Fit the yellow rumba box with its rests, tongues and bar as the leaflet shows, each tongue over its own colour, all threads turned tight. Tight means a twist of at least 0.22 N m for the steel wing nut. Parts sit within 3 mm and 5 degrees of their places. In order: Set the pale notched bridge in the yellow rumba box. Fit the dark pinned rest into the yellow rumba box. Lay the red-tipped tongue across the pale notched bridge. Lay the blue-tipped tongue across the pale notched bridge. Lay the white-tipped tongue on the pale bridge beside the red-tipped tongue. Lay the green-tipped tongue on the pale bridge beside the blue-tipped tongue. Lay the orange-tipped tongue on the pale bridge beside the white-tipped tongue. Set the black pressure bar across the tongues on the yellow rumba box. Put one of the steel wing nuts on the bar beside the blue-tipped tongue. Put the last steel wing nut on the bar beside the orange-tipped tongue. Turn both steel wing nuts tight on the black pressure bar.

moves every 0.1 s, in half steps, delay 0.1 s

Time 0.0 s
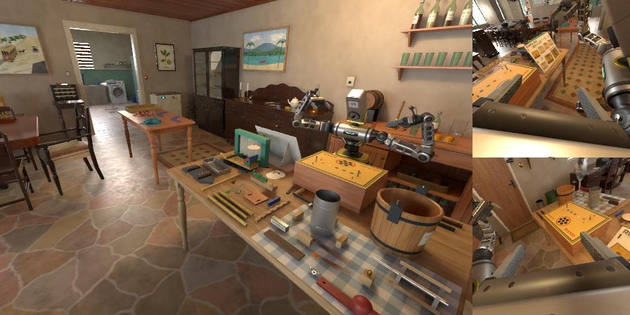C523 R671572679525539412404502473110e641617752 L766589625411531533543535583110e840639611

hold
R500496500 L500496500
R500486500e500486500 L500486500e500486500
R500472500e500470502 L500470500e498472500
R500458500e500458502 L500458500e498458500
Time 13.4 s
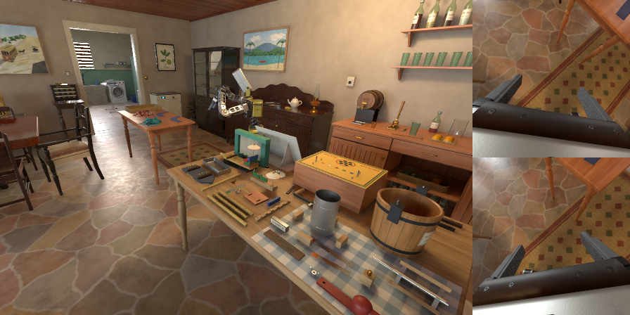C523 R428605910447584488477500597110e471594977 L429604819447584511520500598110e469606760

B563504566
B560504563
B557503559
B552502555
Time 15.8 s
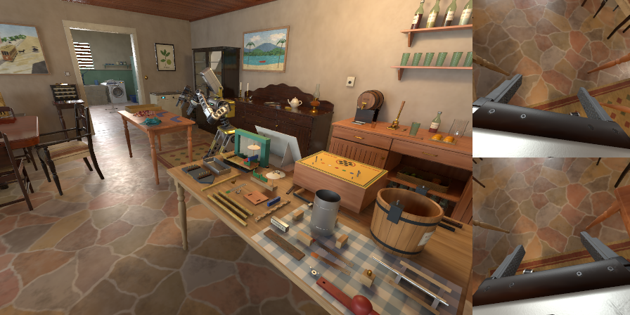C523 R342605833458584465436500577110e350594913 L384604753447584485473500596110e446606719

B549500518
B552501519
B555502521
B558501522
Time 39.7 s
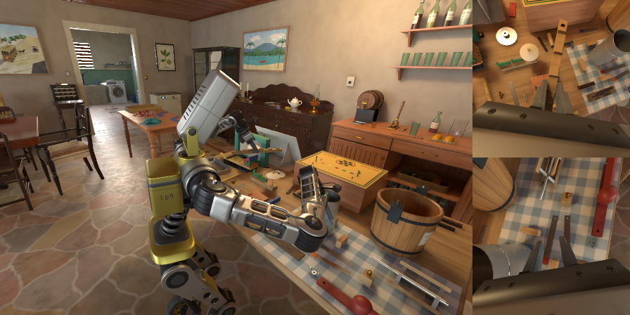C523 R600645426545585474450500413031e553607372 L529604521553584511520500402017e460592564

R536544487500536500500
R535542490502534500500
R533538490502532500500
R525528491500524500500
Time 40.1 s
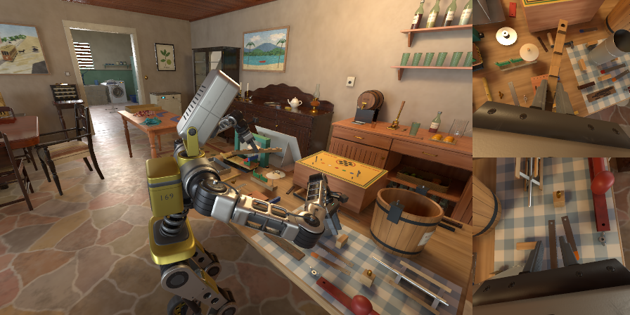C523 R608654423536586463429500430031e554611379 L529604521553584511520500402017e460592564

R513518496500514500500
R506508499500506500500
hold
R500500500
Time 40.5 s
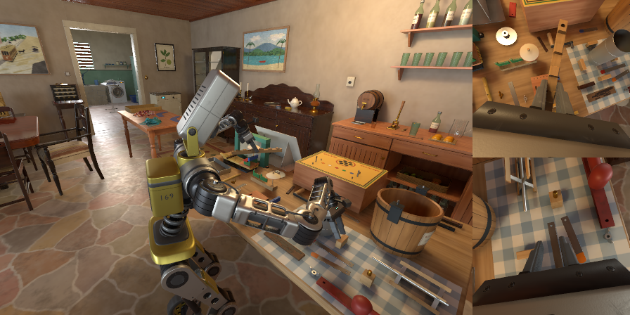C523 R609656422533586461424500434031e554611382 L529604521553584511520500402017e460592564

hold
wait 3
R500510502504500501500
R498524502507502505500
R497548505512502510500
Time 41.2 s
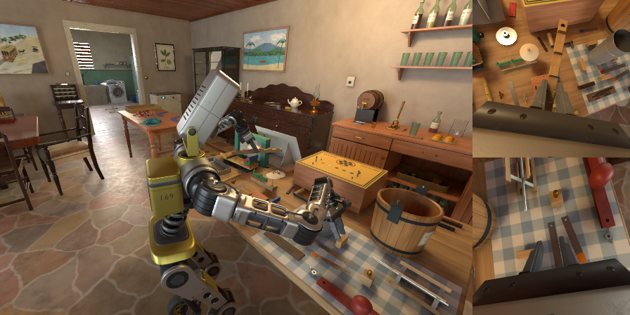C523 R609658423533587462424500435031e554612382 L529604521553584511520500402017e460592564

R497566509517502513500
R497574507517502513500
R497572505514500512500
R499560504
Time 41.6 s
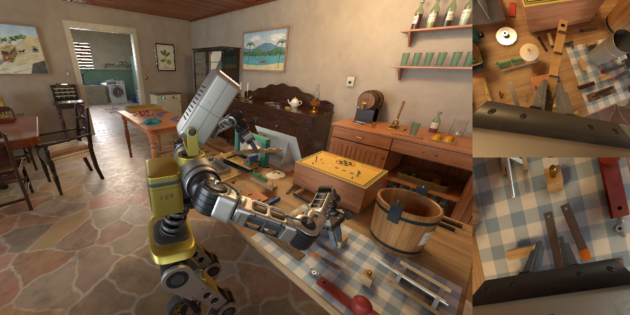C523 R609672424524593472423500436031e552618382 L529604521553584511520500402017e460592564

R498548502502500502500
R500534500
R500520500
R500508500
